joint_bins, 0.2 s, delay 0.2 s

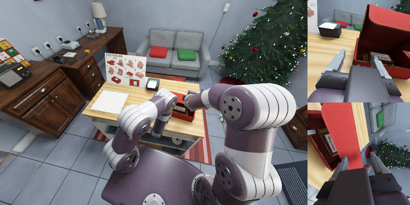R joints -27 19 9 120 53 -24 -124, 528 -37 1020, 77 2 -64, 64 2 77, 69. L joints -25 37 50 109 25 -92 7, 476 102 884, 98 2 -20, 2 -100 1, 79. Torso joints 675. Base. Head 21 52. Camera 10 26 1545, 58 22 -78, 35 -94 0

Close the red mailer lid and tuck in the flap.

130 133 126 124 131 132 124 189 128 128 128 128 128 128 128 216 128 128 128 128 128 128
